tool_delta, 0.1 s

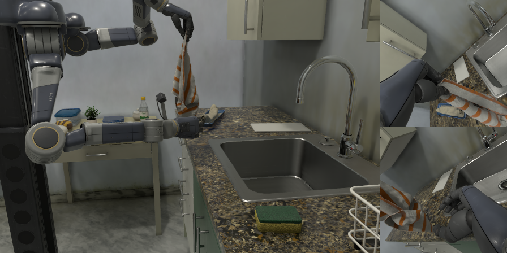R -12 299 1126, -3 21 98, 100 0 3, 34, tips 15 23 124, 21 72 125, 4 72 125, -12 72 122, -27 74 109. L -18 0 1242, 18 96 23, -97 21 -12, 0, tips 13 -48 124, 22 -52 126, 2 -52 127, -12 -47 122, -28 -49 109. Base. Camera 1334, 0 27 96, 100 1 0

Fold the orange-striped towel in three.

R502492511490500502506t500496500i500503500m500503500r500503500l500503500 L500500500t507466481i497524488m502513493l500500500 B500500500
